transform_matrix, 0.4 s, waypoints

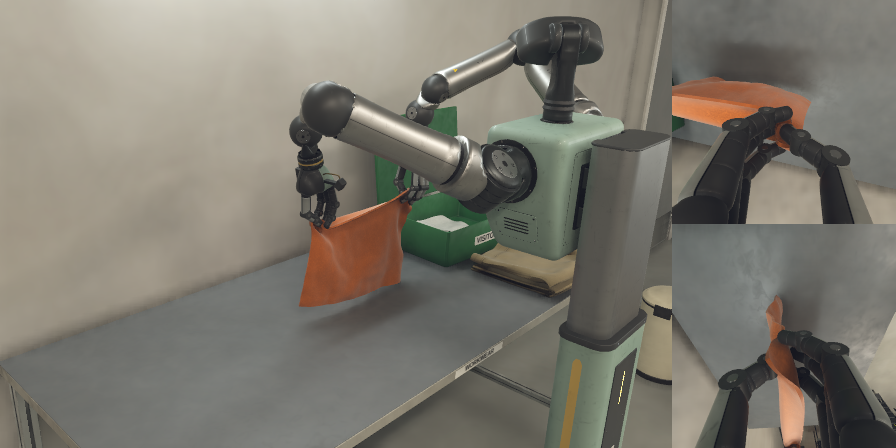R 489 -57 264, 0 15 -99, -100 2 1, 0, tips 0 -4 142, 23 2 143, 0 14 148, -23 2 144. L 493 280 276, 1 -20 -98, 0 98 -20, 0, tips 0 4 142, 23 0 143, 0 -14 148, -23 -2 144. Base. Camera -589 1351 814, 65 -68 -34, -72 -70 2
right matrix: -0.019 -1.000 -0.003 0.489 -0.989 0.019 0.150 -0.057 -0.150 0.006 -0.989 0.264; gripper: 0.000; thumb: 0.000 -0.004 0.142; index: 0.023 0.002 0.143; middle: 0.000 0.014 0.148; ring: -0.023 0.002 0.144
left matrix: -1.000 0.003 0.005 0.493 0.002 0.979 -0.204 0.280 -0.006 -0.204 -0.979 0.276; gripper: 0.000; thumb: 0.000 0.004 0.142; index: 0.023 0.000 0.143; middle: 0.000 -0.014 0.148; ring: -0.023 -0.002 0.144
base: 0.000 0.000 0.000

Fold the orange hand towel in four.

right matrix: -0.019 -1.000 -0.002 0.522 -0.988 0.019 0.150 -0.058 -0.150 0.005 -0.989 0.249; thumb: 0.000 0.004 0.138; index: 0.023 0.003 0.144; middle: 0.000 0.002 0.143; ring: -0.023 0.000 0.144
left matrix: -1.000 0.003 0.008 0.527 0.001 0.979 -0.203 0.279 -0.009 -0.203 -0.979 0.261; thumb: 0.000 -0.007 0.136; middle: 0.000 0.002 0.142; ring: -0.023 0.001 0.142
